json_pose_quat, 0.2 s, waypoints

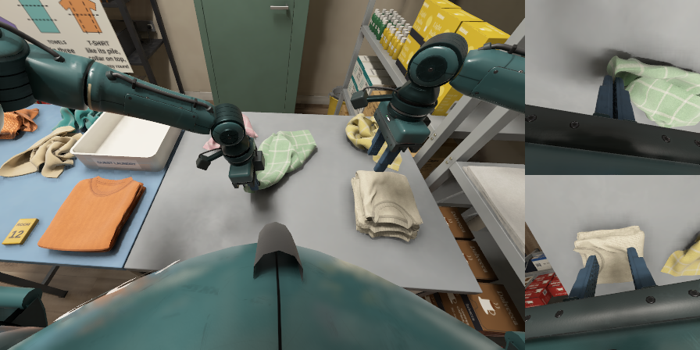R 446 -235 1002, 0 0 -100, 100 1 0, 40. L 438 43 895, 7 -21 -98, 100 1 7, 2. Base. Head 3 51. Camera 105 4 1350, 63 3 -78, 5 -100 0
{"right": {"position": [0.446, -0.235, 1.002], "rotation": [0.002, -0.703, -0.712, 0.000], "gripper": 0.040}, "left": {"position": [0.438, 0.043, 0.895], "rotation": [0.098, 0.703, 0.703, -0.048], "gripper": 0.002}, "base": [0.000, 0.000, 0.000], "head": [0.052, 0.892]}

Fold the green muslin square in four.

{"right": {"rotation": [0.001, -0.702, -0.712, 0.000]}, "left": {"position": [0.410, 0.079, 0.897], "rotation": [0.092, 0.704, 0.703, -0.044], "gripper": 0.001}}
